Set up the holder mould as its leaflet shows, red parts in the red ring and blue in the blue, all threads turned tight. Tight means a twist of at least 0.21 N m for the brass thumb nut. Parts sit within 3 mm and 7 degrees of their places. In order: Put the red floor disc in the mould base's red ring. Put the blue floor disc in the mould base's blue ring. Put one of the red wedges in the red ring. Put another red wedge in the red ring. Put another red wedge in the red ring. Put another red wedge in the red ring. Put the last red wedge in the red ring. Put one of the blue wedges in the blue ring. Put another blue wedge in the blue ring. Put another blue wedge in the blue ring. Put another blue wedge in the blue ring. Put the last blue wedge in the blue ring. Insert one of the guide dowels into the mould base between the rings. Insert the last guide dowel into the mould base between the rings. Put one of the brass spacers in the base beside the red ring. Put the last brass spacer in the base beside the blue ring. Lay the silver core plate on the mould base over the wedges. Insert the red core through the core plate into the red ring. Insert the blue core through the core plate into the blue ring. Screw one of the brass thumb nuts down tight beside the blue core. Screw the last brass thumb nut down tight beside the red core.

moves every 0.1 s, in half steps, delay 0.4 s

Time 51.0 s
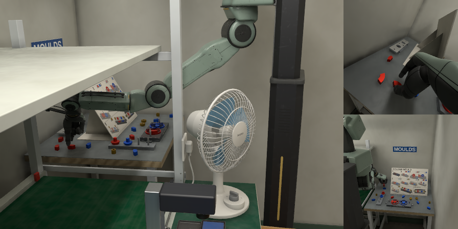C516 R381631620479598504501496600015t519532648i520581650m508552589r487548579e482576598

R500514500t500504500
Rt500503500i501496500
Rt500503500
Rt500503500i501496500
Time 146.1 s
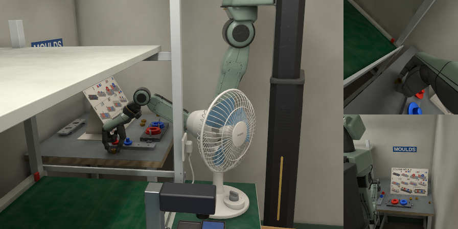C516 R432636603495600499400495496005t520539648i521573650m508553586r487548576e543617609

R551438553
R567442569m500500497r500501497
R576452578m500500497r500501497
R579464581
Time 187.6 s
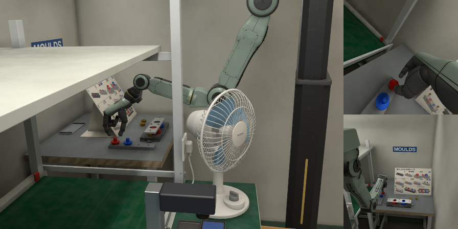C516 R432624622494600500400494496015t519532649i520580650m508552590r487549580e548583610

R500526500t500505500i500495500
R500524500500500500500t500505500
R500514500t500505500i501495500
Rt500504500i501495500
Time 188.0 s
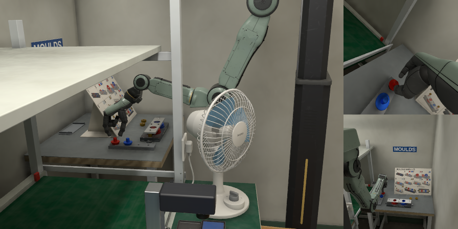C516 R432626622494600500400494497015t519532649i520580650m508552590r487549580e548583609

Rt500504500i501495500
Rt500504500i500495500
Rt500503499i500497499m500500499
Rt501508497i501493497m500500497r500500497
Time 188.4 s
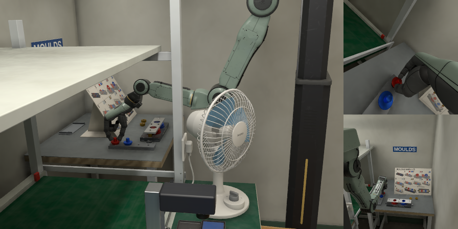C516 R432630622494600500400494497006t519538649i521574650m508552590r487549580e548583609

Rt502513496i502489496m500499496r500500496
Rm500500496
R498498501i502489497m500500496r500500497
R498488501m500500496r500500497
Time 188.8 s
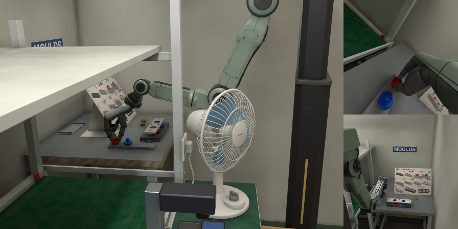C516 R432630622494600500400494497004t519539649i521571650m508552589r487549580e548583609

R501474502m500500496r500500497
R509462508m500500496r500500497
R523458518499500498500t501512496m500500496r500501497
R546458538498500494500
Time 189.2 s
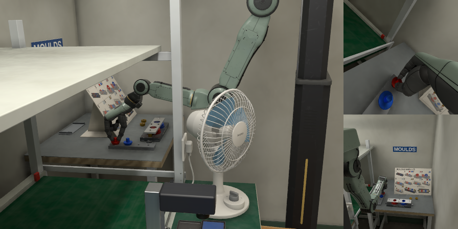C516 R432630622495600500400495497002t520540648i522570650m508552584r487549575e548583609

R564458555497500490500m500501497r500501497
R581464566496500489500
R590472576498500488500
R593484579498500486500m500501498r500501498
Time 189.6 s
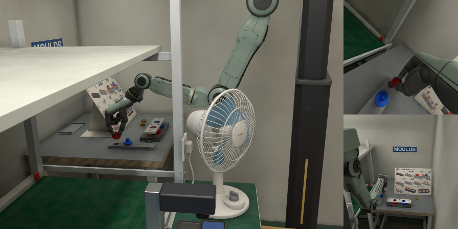C516 R435621625495600500400495497002t520540648i522570650m508552579r487549571e550584611

R592496577498500486500
R581506568498500488500
R569516557497500490500
R547522540498500492500
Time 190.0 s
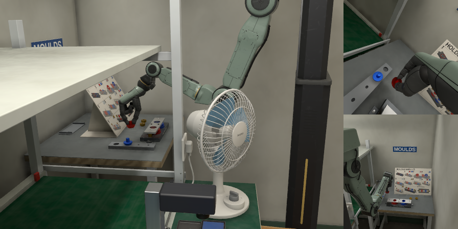C516 R453614640502600498400502497002t520540648i522570650m508553577r487550569e557586615

R526524521500500494500
R511516507
hold
hold
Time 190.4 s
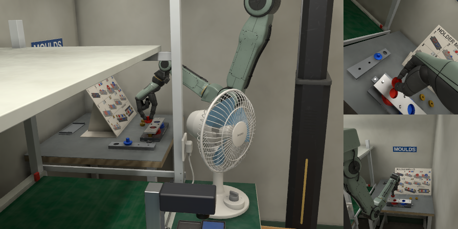C516 R470616654509600496400509497003t520540648i522570650m508554575r487551567e562587617

hold
hold
R498504501
R499508503501500502500
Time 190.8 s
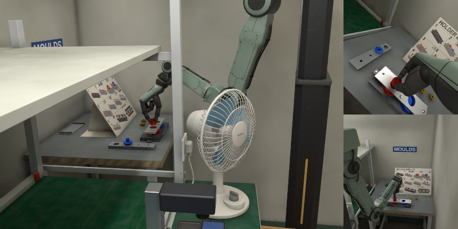C516 R472618655511599496401511497003t520540648i522570650m508554575r487551567e563587617

R501510502
R500512500
R500512500
R500512500
R498508501
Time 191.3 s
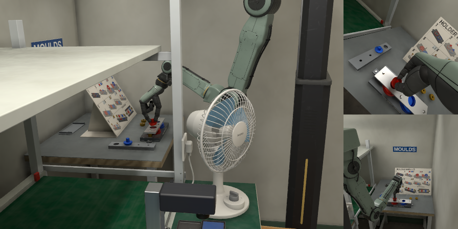C516 R472620656510599496401510497003t520540648i522570650m508554575r487551567e563587617

R497504499
R496502499
R498502501501500502500
R500502500500498506500
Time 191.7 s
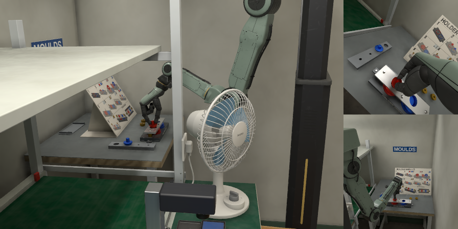C516 R472622656510599496401510497003t520540648i522570650m508554575r487551567e564587617

R504504501499498511500
R509504501499500515500
R508504499499500517500
R506502500499500511500
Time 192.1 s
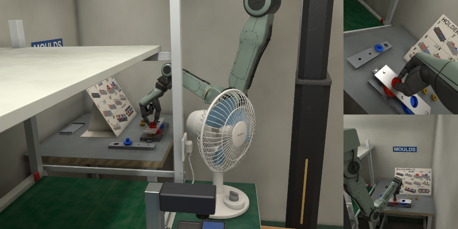C516 R472623656509600496400509497003t520540648i522570650m508554575r487551567e565587616

Rt502512497r500501500
hold
hold
hold
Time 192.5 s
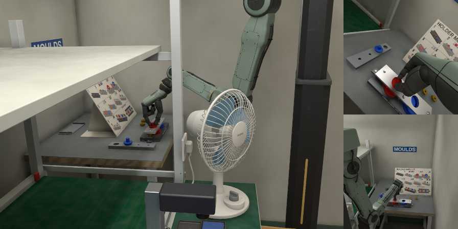C516 R473624656498600496400498496003t520540648i522570650m508554575r487551567e570589614

R499502498t502509497i501492497
Rt500503499i500497499
Rt500499500i500501500
hold
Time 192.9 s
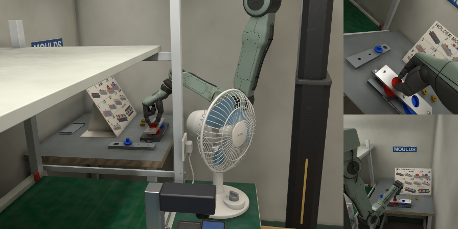C516 R473624656498600495400498496003t520540648i522570650m508554575r487552567e570589614

Rt500499500i500501500
R500498500t500499500i500501500
R500488500t500497500i500503500
R500476500t500499500i500501500
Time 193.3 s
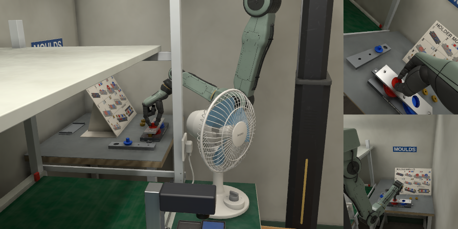C516 R473624656498600495400498496005t520539648i522572650m508554575r487552567e570589614

R496470495t500496500i499505500m500500502r500499502
R491466486t500495500i499506500m500499506r500498506
R477468468501500502500t500496500i499506500m500497507
R462474447503500501500i499503500m500500506r500499507
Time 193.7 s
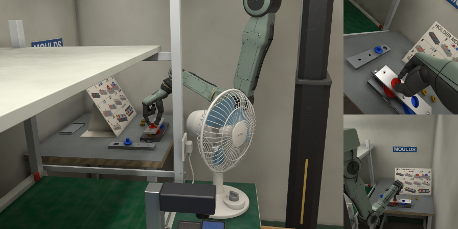C516 R473622656498600496400498496008t519537648i522574650m508554575r487552567e570589614

R449484426503500501500m500500503r500499506
R437496411503500503500m500500503r500499506
R434510406m500500503
R436522407503500503500
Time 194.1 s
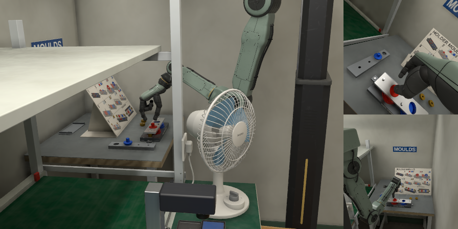C516 R468615649497600496400497496014t519533648i521580650m508552582r487550574e567588613

R445530421m499500503
R459536438501500504500m499500503
R474534460
R487528479m500500502
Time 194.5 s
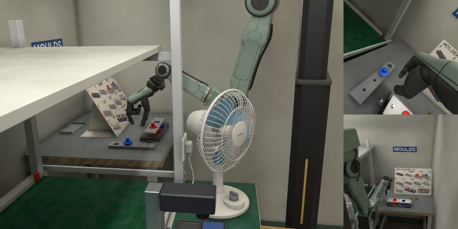C516 R453616629496600499400496497015t519532648i520580650m508552586r487549579e563588609

R494518494
hold
hold
hold
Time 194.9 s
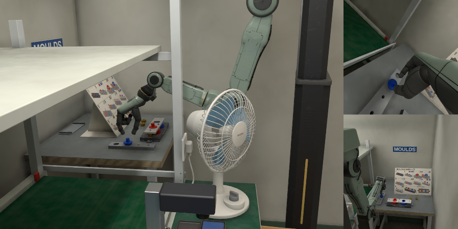C516 R447623619495600500400495497015t519532648i520580650m508552588r487549579e561588607

hold
R501510502
R501520502t500501500i500498500
R501526502t500504500i500495500
R500522500i500495500
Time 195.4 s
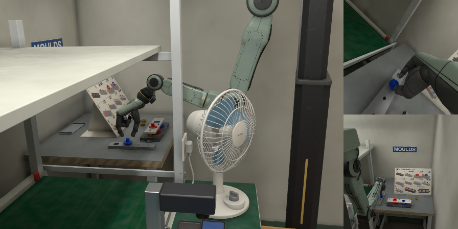C516 R446624619494600500400494496015t519532648i520580650m508552589r487549579e561588607

R500514500t500504500i500494500
Rt500504500i501494500
Ri501494500
Rt500504500i501494500
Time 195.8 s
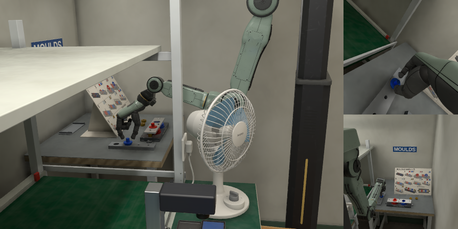C516 R446629619495600500400495497011t519534648i520577650m508552589r487549579e562588606

Rt500504500i500499500
Rt500504499i500495498
Rt501508497i501490496m500500497r500500497
Rt501512496i502486495m500500496r500500496
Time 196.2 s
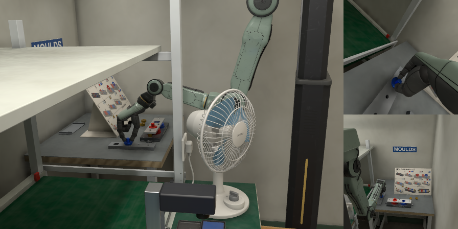C516 R446630619494600500400494497004t519538649i521571651m508552589r487549579e562588606

R500498500
R500488500m500500496r500500497
R501476502m500500496r500500497
R502462506m500500496r500500497
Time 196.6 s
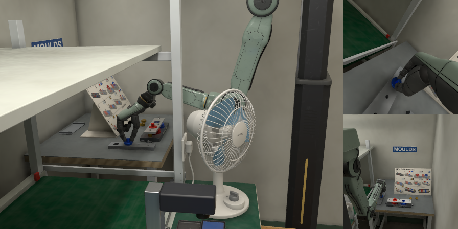C516 R446630619494600500400494497003t519539648i522569650m508552588r487549578e562588606

R506452511m500500496r500501497
R514442529499500498500m500500496r500501497
R524438549501500496500
R536442570500500494500m500500497r500501497
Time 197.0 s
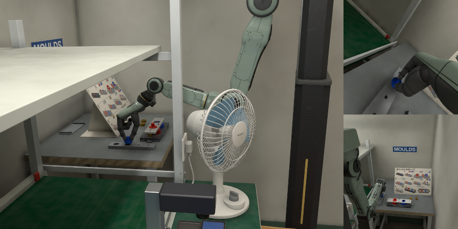C516 R446626619494600500400494496002t519539648i522569650m508552583r487549574e562588607

R544448589500500494500
R547460600499500492500m500501498r500501498
R551472603499500492500
R551484605499500492500
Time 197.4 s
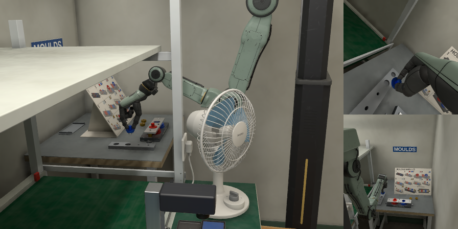C516 R451613627496600500400496497002t519539648i522569650m508553579r487550570e560587610

R551498605499500492500
R551514603499500492500
R549528598499500492500
R541540579500500494500
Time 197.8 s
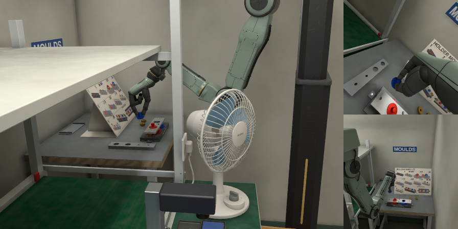C516 R461606649500600499400500497003t519539648i522569650m508554576r487551568e558585618

R530544560503502495500
R517540534
R507530515501500497500
R504516505
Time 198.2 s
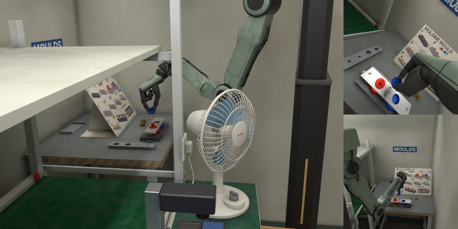C516 R473610671506600498400506496003t519539648i522569650m508554576r487551568e559584626

R501506502t502513496r499501499
hold
hold
R499498498
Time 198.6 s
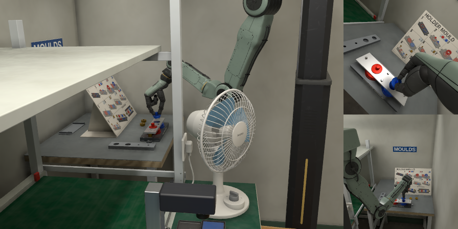C516 R476618678508600498400508497003t519539648i522569650m508554576r487551568e560584627

hold
hold
hold
R498504501498500501500
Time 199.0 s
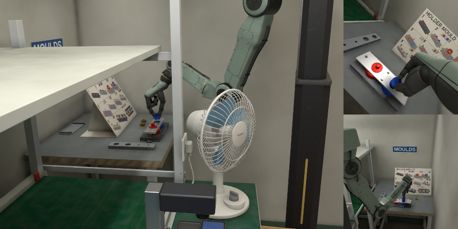C516 R476618678508600499400508497003t519540648i522569650m508554576r486552567e560584627

R498510501497500499500
R498512501497500499500
R497514499
R500514500
R500512500
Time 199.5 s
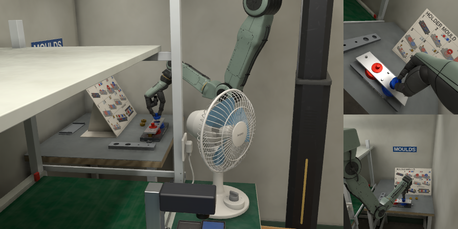C516 R476619678508600498400508497003t519540648i522569650m508554576r486552567e560584627

hold
R497504499
R496504499
hold
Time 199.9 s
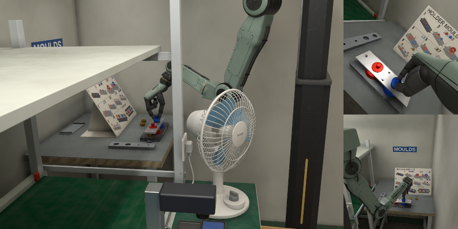C516 R476622678509600497400508497003t519540648i522569650m508554576r486552567e560584627

R502502499500500506500
R504502501500500513500
R506504500499500515500
R508504499499500515500
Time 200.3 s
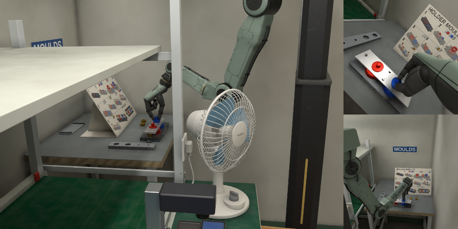C516 R475623678509600497400509497003t519539648i522569650m508554576r486552567e560584627

R506504500499500511500
hold
hold
hold
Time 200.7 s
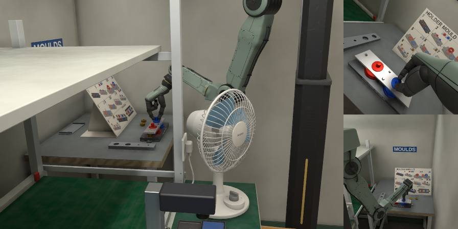C516 R476624678500600496400499497003t519539648i522569650m508554576r486552567e564586625

hold
Rt502509498i501492498
R500502500t501503499i501497499
Rt500499500i500500499
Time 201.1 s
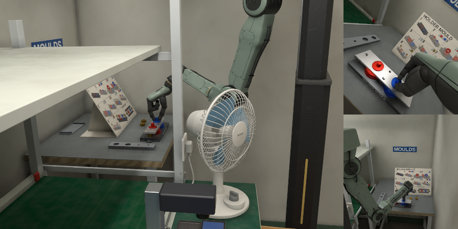C516 R476624678496600496400496496003t519539648i522569650m508554576r486552567e565586624

Ri500500499
Rt500499500i500501500
R500496500i500501500
R500486500t500497500i500503500
R500476500t500498500i500502500
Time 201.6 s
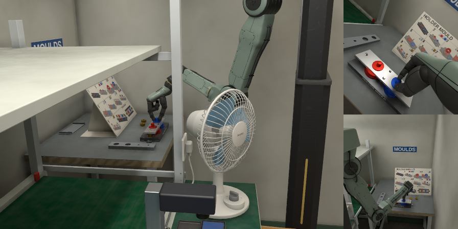C516 R476624678496600496400496497005t519538648i522570650m508554576r486552567e565586624

R498470507t500495500i499506500m500500502r500499502
R491468518t500493500i498509500r501498507
R479474538502498499500t500490500i498512500m500499508r501497508
R467488559t500492500i499510500m500499505r501498508
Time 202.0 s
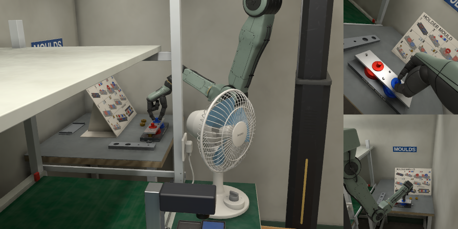C516 R476622678496600496400496497008t519536648i522572650m508554576r486552567e565586625

R458504577m500497506r500499506
R452516585503500501500t500499500m500498505
R455526582m500500506r500500502
R460532572504500501500m500502504r500500501
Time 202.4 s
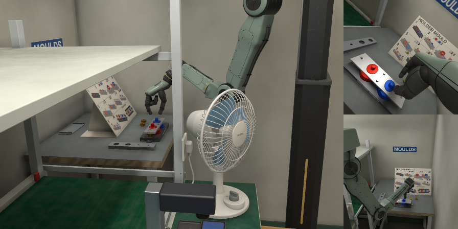C516 R473616684497600497400496496021t519528648i520583650m508553581r487549574e559582632

R466538564m500501502
R471540554m500501501
R478540541503500503500
R487534523
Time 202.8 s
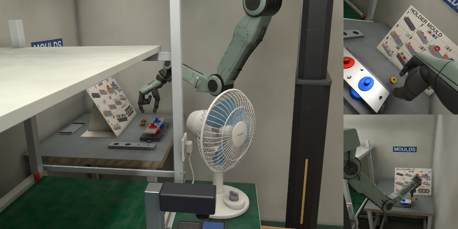C516 R463621702497600498400497495025t519525648i520587650m508551588r487548579e549572646

R493524511503500501500
R497512503
R500502500
hold
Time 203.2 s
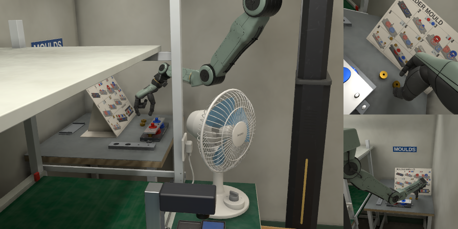C516 R457629713496600499400496495025t519525648i520587650m508552590r487548579e543564654

hold
hold
R498510501
R498520501t500501500
